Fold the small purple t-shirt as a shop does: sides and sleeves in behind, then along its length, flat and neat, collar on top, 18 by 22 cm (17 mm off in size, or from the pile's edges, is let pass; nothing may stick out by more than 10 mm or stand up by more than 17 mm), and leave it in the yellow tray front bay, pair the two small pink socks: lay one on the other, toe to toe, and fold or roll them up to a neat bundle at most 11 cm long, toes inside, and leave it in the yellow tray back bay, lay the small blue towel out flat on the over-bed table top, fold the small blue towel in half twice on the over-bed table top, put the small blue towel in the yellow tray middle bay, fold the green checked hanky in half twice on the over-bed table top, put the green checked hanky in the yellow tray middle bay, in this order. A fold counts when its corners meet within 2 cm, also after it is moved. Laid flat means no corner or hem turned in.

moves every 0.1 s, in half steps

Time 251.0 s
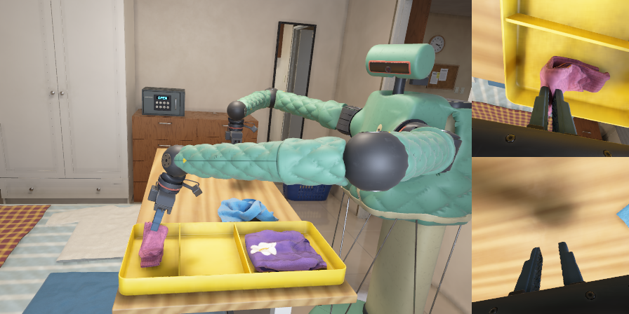C516 R501605607500600500515500401024e553543722 L446620462471596499516504401007e568539397

L503506496521500503500
L505508491525500505500
L503506492527500505500e516532484
L503506490527500505500e514532486
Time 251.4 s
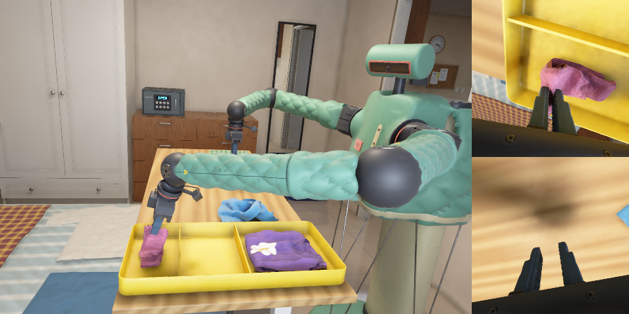C516 R501605607500600500515500401024e553543722 L446622461468593515515521403007e573545392

L503504492527500505500e514540486
L505506489527500505500
L504506487527500505500
L506508485527500505500
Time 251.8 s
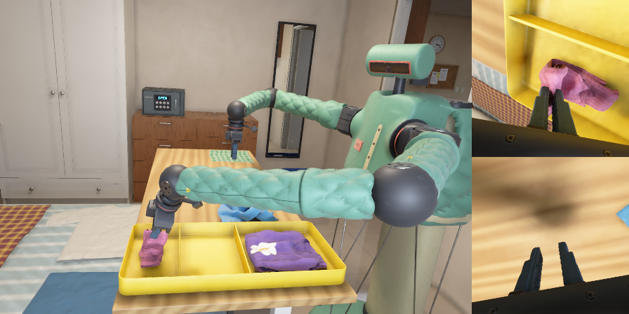C516 R501605607500600500515500401024e553543722 L446624458465588533514540410007e579552387

L504506485527500505500
L504506483527500505500
L506508481527500505500
L505508479527500505500
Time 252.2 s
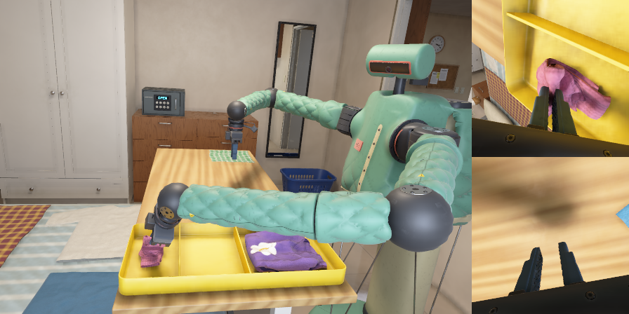C516 R501604607500600500515500401024e553543722 L447626455462578550513558419007e585561383

L505506479523500503500
L506504481519500504500
L505502489512500502500e497524504
R502498502 L503500492506500501500e491516507
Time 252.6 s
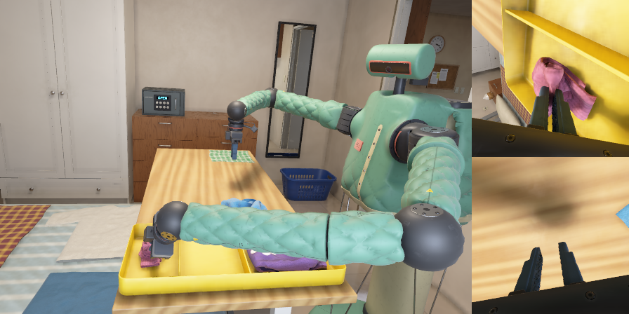C516 R501604607500600500515500401024e553543722 L448628451461570560512569428007e590568381

L502496498502500502500e489508507
hold
hold
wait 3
L502496502
